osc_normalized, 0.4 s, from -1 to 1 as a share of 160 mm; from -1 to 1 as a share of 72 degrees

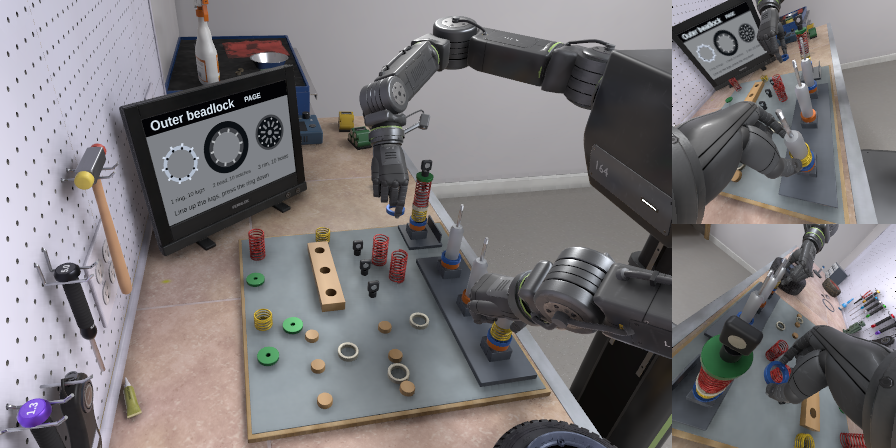R 455 -152 115, -6 2 -100, 12 99 2, 20, tips 13 15 104, 12 57 105, 5 38 54, -8 35 49, -18 34 44. L 383 136 105, -29 -19 -94, -54 84 0, 22, tips 13 -15 105, 13 -62 105, 5 -37 54, -9 -36 48, -18 -35 43. Base. Camera 717 581 601, -16 -81 -57, -98 18 3

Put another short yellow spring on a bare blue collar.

[-0.229, 0.522, 0.286, 0.005, 0.003, 0.216, 0.88, 0.000, 0.000, 0.000, 0.000, 0.000, 0.000, 0.000, 0.000, 0.000, 0.000, 0.000, 0.000, 0.000, 0.000, 0.000, 0.575, -0.140, 0.094, -0.004, -0.002, 0.270, 0.29, 0.000, 0.000, 0.000, -0.006, -0.002, 0.000, 0.000, 0.001, 0.038, 0.001, 0.004, 0.023, 0.000, 0.008, 0.014, 0.000, 0.000, 0.000]
